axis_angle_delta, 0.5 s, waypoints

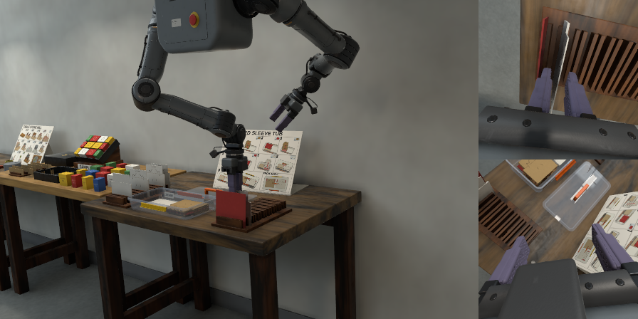R 389 71 1141, -39 56 -74, 53 79 32, 94. L 97 17 934, -6 -1 -100, 99 15 -6, 22. Base. Camera -1108 -1337 1398, 66 73 -19, 73 -68 -6

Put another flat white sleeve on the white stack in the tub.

right position: 0.0 0.0 0.0
left position: 0.0 0.0 0.0; rotation: -0.78 -0.43 -0.46 0.1; gripper: 0.0
base: 0.0 0.0 0.0
